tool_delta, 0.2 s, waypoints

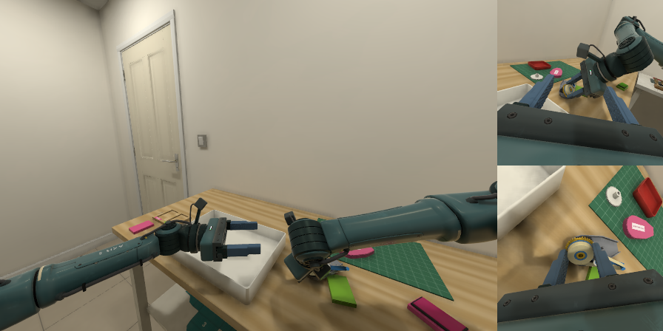R 168 351 388, 29 77 57, 81 -52 27, 41. L 14 254 373, 100 -1 3, 3 -1 -100, 85. Base. Camera 389, 0 19 98, 100 0 0

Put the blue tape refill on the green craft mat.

R500500500500500500498 L500500500 B500500500
